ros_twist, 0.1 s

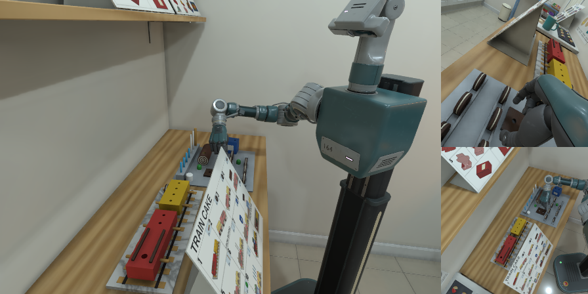R 236 -431 84, -11 19 -98, 56 82 10, 31, tips 15 15 124, 14 79 125, 6 43 74, -10 40 66, -21 39 60. Base. Camera 707 475 615, -40 -81 -43, -90 43 3

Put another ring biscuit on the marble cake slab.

twist: {linear: {x: -0.236, y: 0.002, z: -0.020}, angular: {x: -0.03, y: 0.20, z: 0.07}}
gripper: {position: 0.031}
thumb: {thumb_x: 0.000, thumb_y: 0.000, thumb_z: 0.000}
index: {index_x: 0.000, index_y: 0.000, index_z: 0.000}
middle: {middle_x: 0.000, middle_y: 0.000, middle_z: 0.000}
ring: {ring_x: 0.000, ring_y: 0.000, ring_z: 0.000}
little: {little_x: 0.000, little_y: 0.000, little_z: 0.000}
cmd_vel: {linear: {x: 0.000, y: 0.000}, angular: {z: 0.00}}
